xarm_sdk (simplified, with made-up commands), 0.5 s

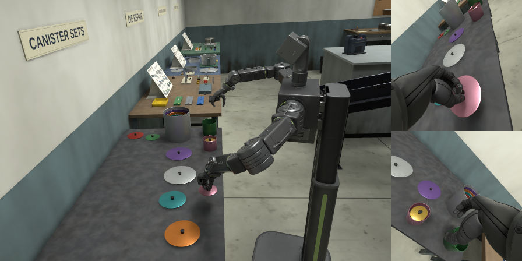R 527 -377 273, 0 0 -100, 97 25 0, 44, tips 13 11 104, 20 67 105, 5 68 105, -9 34 55, -18 32 50. L 411 264 96, 0 1 -100, -80 60 0, 8, tips 13 -28 104, 20 -50 105, 5 -47 105, -8 -33 49, -18 -33 45. Base. Camera 51 1341 908, 32 -85 -41, -94 -33 -5
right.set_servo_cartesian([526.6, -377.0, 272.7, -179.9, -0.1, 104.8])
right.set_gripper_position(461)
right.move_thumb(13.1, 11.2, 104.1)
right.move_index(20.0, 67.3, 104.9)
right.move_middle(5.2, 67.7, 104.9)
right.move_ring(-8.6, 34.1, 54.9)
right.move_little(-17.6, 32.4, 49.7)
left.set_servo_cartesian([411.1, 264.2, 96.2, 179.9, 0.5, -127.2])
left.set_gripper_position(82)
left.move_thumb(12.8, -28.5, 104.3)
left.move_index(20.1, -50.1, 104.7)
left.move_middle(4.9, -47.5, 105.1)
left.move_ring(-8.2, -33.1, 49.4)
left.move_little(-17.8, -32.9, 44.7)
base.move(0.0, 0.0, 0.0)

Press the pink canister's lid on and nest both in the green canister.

right.set_servo_cartesian([526.6, -377.1, 272.7, -179.9, -0.1, 104.8])
right.set_gripper_position(462)
right.move_thumb(12.9, 10.7, 104.1)
right.move_index(19.6, 67.8, 105.1)
right.move_middle(5.2, 68.3, 104.9)
right.move_ring(-8.6, 34.3, 55.0)
right.move_little(-17.3, 32.4, 49.6)
left.set_servo_cartesian([404.7, 262.1, 118.4, 179.9, 0.3, -135.1])
left.set_gripper_position(0)
left.move_thumb(13.1, -40.0, 100.6)
left.move_index(19.4, -45.8, 103.8)
left.move_middle(5.2, -42.0, 102.8)
left.move_ring(-8.2, -34.2, 47.9)
left.move_little(-17.6, -33.7, 43.7)
base.move(-0.3, 0.0, 0.0)
